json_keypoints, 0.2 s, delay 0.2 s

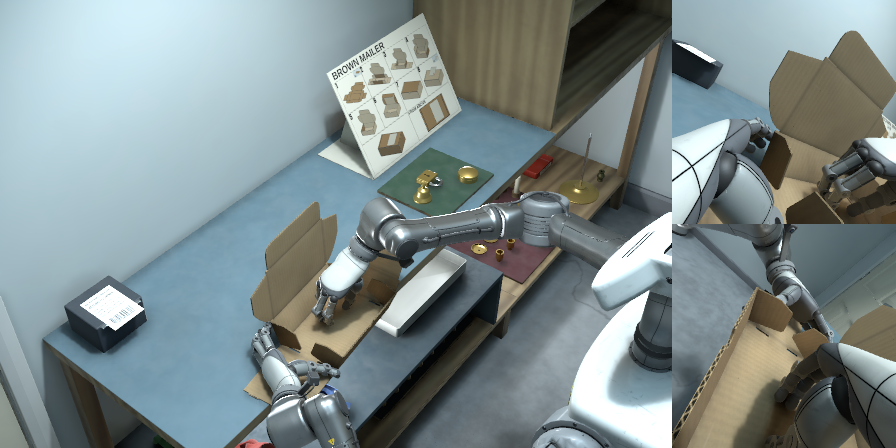R 690 -50 22, 18 -3 -98, 16 99 0, 36, tips 14 25 134, 25 77 135, 7 77 135, -11 44 70. L 676 71 27, 12 -93 -33, -99 -9 -11, 104, tips 6 35 118, 25 -136 118, 6 -137 119, -11 -137 115. Base. Camera -103 887 1289, 50 -59 -64, -78 -63 -2
{"right": {"points": [668.3, -46.5, 139.4, 685.8, -77.7, 21.5, 695.1, -22.1, 21.6], "thumb": [14.3, 24.7, 134.3], "index": [25.3, 77.0, 135.0], "middle": [6.9, 77.3, 135.1], "ring": [-10.8, 43.6, 70.3]}, "left": {"points": [661.6, 183.6, 67.3, 615.1, 65.9, 20.0, 737.5, 77.0, 34.2], "thumb": [6.1, 34.8, 117.7], "index": [24.6, -136.4, 117.7], "middle": [6.0, -136.5, 118.7], "ring": [-11.2, -136.5, 114.7]}, "base": [0.0, 0.0, 0.000]}

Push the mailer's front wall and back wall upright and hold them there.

{"right": {"points": [667.7, -46.4, 140.5, 685.3, -78.2, 22.6, 694.8, -21.7, 22.8], "thumb": [14.3, 23.9, 134.2], "index": [25.4, 77.0, 135.1], "middle": [6.8, 77.4, 135.0], "ring": [-10.8, 43.6, 71.2]}, "left": {"points": [660.0, 184.3, 67.7, 614.6, 66.2, 20.5, 736.9, 78.1, 35.3], "thumb": [6.3, 34.1, 118.2], "index": [24.9, -136.1, 118.0], "middle": [6.0, -135.1, 119.7], "ring": [-11.1, -135.7, 115.6]}, "base": [0.0, 0.1, 0.001]}
